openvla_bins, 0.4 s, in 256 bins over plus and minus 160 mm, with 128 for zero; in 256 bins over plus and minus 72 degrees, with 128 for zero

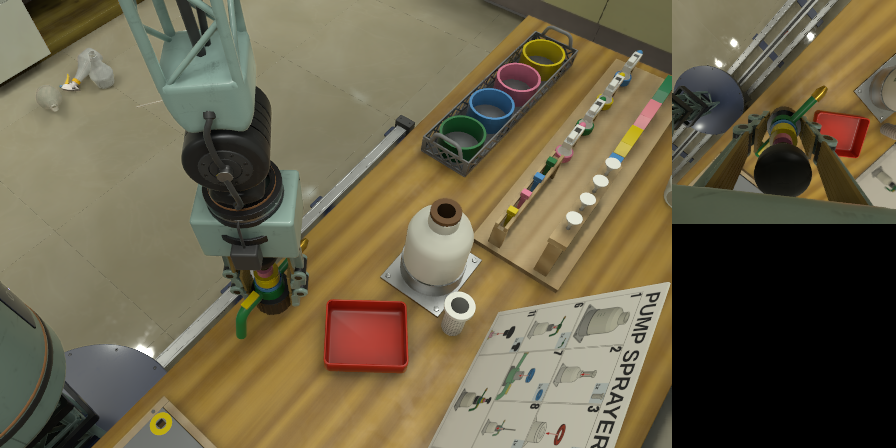R -98 99 819, 3 55 83, 100 2 -5, 57. Base. Camera 1597, -2 -56 -83

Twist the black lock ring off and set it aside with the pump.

125 145 148 128 128 128 65 128 128 128
